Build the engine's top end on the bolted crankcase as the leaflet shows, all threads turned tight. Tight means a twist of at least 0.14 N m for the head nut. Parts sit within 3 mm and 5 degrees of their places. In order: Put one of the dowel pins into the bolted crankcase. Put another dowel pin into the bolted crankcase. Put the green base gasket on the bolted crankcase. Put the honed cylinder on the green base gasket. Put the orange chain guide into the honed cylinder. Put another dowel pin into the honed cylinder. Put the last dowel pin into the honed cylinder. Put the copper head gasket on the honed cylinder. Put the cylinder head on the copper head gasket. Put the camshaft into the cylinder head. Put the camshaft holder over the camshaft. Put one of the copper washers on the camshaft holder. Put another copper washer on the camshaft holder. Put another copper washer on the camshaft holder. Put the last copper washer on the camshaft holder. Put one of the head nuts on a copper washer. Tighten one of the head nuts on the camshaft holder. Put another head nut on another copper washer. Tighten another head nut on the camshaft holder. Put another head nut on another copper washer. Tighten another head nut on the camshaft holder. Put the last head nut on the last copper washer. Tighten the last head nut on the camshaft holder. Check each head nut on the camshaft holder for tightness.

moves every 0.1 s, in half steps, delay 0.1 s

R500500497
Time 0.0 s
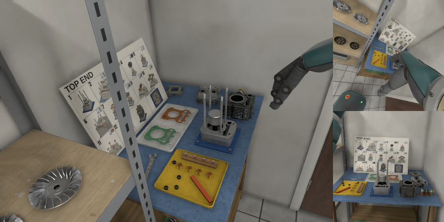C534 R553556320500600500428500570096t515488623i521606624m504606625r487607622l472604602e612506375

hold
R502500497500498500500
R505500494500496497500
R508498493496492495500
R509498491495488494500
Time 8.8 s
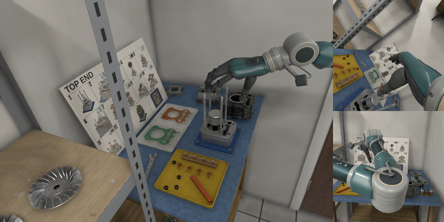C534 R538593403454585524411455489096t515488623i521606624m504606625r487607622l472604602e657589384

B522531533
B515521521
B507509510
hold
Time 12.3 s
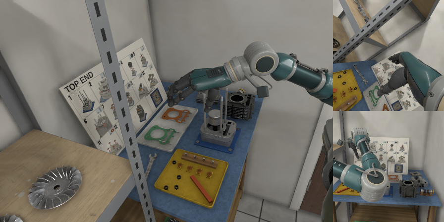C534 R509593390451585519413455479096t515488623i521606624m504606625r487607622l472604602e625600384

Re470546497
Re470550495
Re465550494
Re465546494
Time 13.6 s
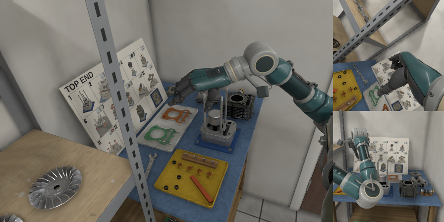C534 R509593390451585519413455479081t515488623i517605624m505562610r488564615l474577610e615615383

Rm501491475r501487462l503476456
Rr501498484l500498475
Rr501500496l500501491
Rl501500496
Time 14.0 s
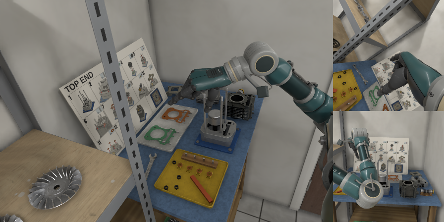C534 R509593390451585519413455479072t515488623i515605624m506544575r490540568l478539563e615615383

Rt500502501i500494502m500500499
R498516502502498498500t500507502i500487502
R494540509507498495500t500512501i500484498
R491568517512496492500t500513501i500488496
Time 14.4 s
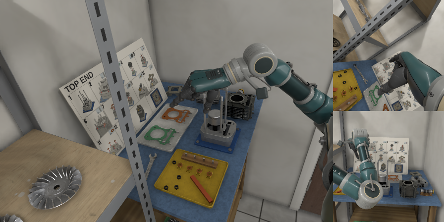C534 R509595391452585520413456478063t515492624i515596626m506544574r491540566l479539560e615615382

R488590522514494488500t500510500i500491489
R485604526517492487500i501489485
R485606526518492489500t500501497i501489487
R485606526518492489500t500505493i501490493
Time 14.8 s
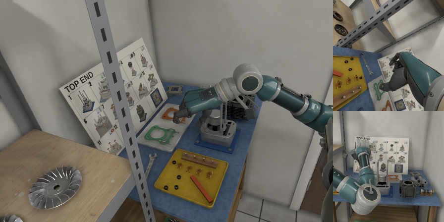C534 R506615397458587527411466470043t515504625i516579612m506544574r491540566l479539560e617619379

R486604524518492489500t501510485i501491498
R485604526518494489500t501511484i502489500
R487604526518494491500t501510488i501495500
R490590523516494493500t501510495i501495500
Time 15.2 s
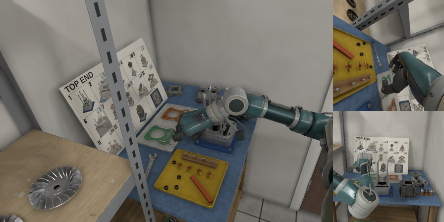C534 R503638403463586536410478462025t516515609i518567608m506544574r491540566l479539560e617621376

R491570515513494494500t501510498i500497500
R495542507509496495500t501510500
R497520504t501508500
R500504500502500500500t500500499i501496498r499500499l500500499
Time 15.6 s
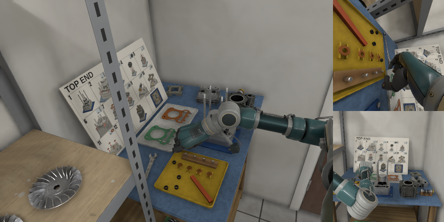C534 R501651407465584542411485457013t517526607i518564608m506544574r491540566l479539560e616623376

Rt500497500i500499500r499500500
R501498496t500501500
Ri499502501
Rt500502499i500499499
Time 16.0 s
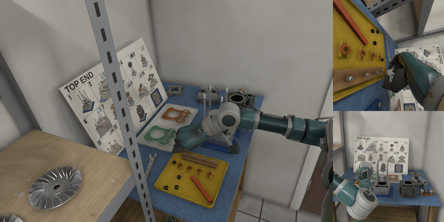C534 R501652407465584542411485457010t518528607i518562608m506544574r490540566l479539559e616624375

Rt500502500i500501500
Rt500501500
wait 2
R503498494
R506498491
R506500489500502500500
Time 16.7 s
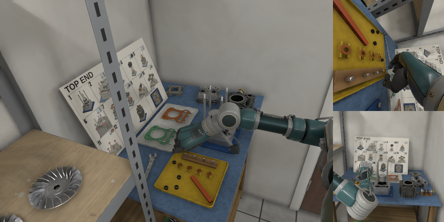C534 R501651407465584542411485457008t518531606i518563608m506544574r490540566l479539559e616624375

R504500491
R501502494
R500506498
R500512498
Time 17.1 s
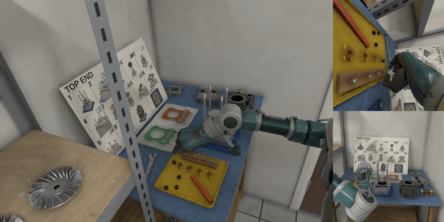C534 R502652406466584543411485458008t518531606i518563608m506544574r490540566l479539559e617624374

R501514496
R501514496
R500512498e499508492
R500508498
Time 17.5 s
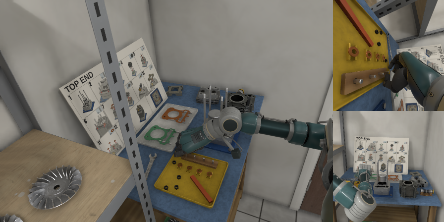C534 R502655405466584543411485458008t518531606i518563608m506544574r490540566l479539559e617625373

R500502498
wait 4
R500498498
hold
hold
R500498498t500505500i500495500
hold
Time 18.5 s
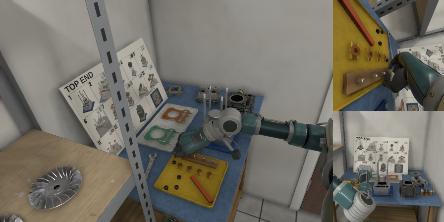C534 R502656406466584543411485458008t518531606i518563608m506544574r490540566l479539559e616626372

Ri500495500
Ri501495500
Rt500501500i501495500
Rt500501500i501495500
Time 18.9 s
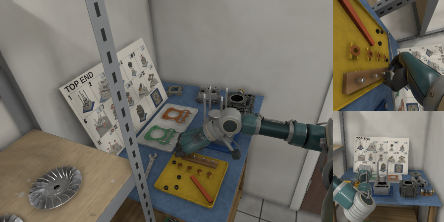C534 R502656406466584543411485458000t518536607i519557608m506544574r490540566l479539559e616626372

Rt500502500i500495500
Rt500500499i500498499r500500499
Rt500501498i500498497m500500497r500500497l500501498
Rl501500497
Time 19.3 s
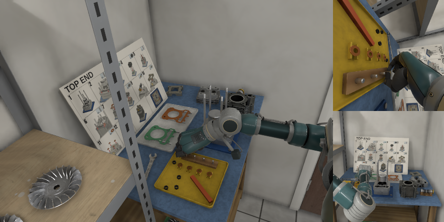C534 R502656406466584543411485458000t517535607i519554609m506544574r490540566l479539559e616626372

Rt501504498i501496498m500500497r500500497
Rm500500497r500500497l500500498
Rt500503499i500497500m500500497l500501498
Rr500501498
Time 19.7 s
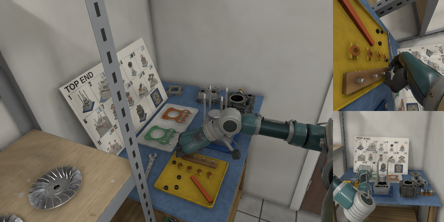C534 R502656406466584543411485458000t518536606i519553607m506544570r490540562l479539556e616626372

hold
Rt501503499
R500494498
R500488498
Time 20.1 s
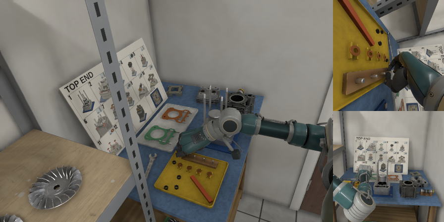C534 R502656406466584543411485458000t517536606i519553608m506544568r490541561l479540555e616626372

R500484498
R500482498
R505476497
R513464498
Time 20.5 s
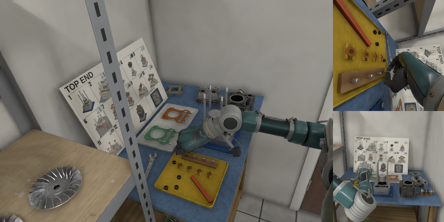C534 R502652406466584543411485458000t518536606i519553608m506544568r490541561l479540555e616625373

R533454500
R560450503
R582454506500492500500e559478468
R594464511500476498500e553482465
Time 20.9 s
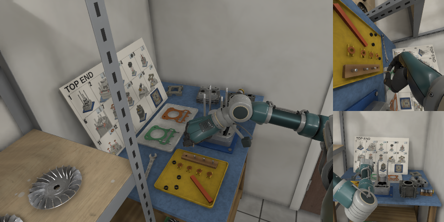C534 R511643406465584542411485457000t518536606i519553608m506544568r490541561l479540555e622621373

R597474513500460498500e542486469
R600480518498450500500
R600486522498444500500
R598494530498442500500t500504499i501497498m500500499r500501499
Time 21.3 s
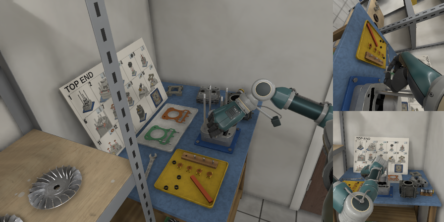C534 R532638410454584531428485433000t518536606i519553608m506544568r490541561l479540555e632618366

R573504535498446500500l500500499
R530516538498456500500
R501518531500470498500m500500499
R493512517500484498500t501503499r500500499
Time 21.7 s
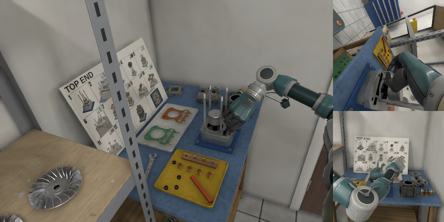C534 R544639416446583513456485412000t517536606i519553608m506544567r490542560l478540554e630614372

R495504503t501502499
Rm500500501r500500501
Rl500500501
hold
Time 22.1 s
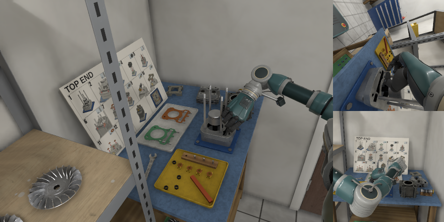C534 R543640418446583510460485410000t518536607i519553608m506544567r490541560l478540554e627612375

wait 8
R500502500
R502504500
hold
R500504498t501504498
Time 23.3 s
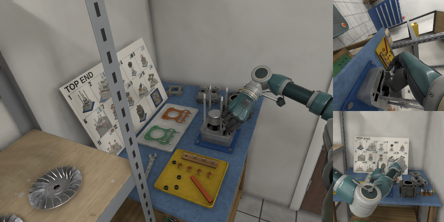C534 R543641418446583511459485410000t518536607i519553608m506544568r490542560l478540555e627612375

R498508498r500500499
R498510498
R500508498t500503499i500498499
R498506498
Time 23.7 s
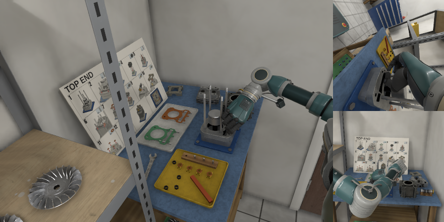C534 R543643418446584510459485410000t518536606i519553608m506544568r490542560l478540555e627612375

R498506498
Rr500500501
R498502498
hold
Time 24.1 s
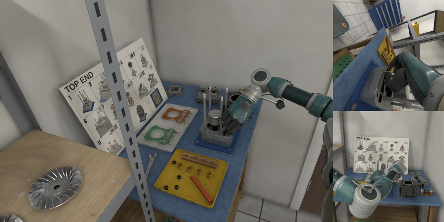C534 R543644418446584510459485410000t517536606i519554608m506544568r490541560l478540555e627613375

R499500496
R497500495
R497500495
hold
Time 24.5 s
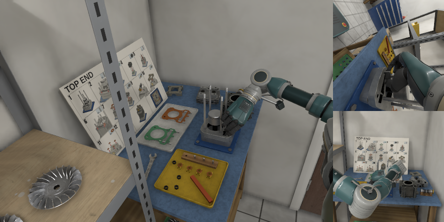C534 R543644417446584510459485410000t517536607i519554608m506544568r490541561l478540555e627613375

hold
hold
hold
hold
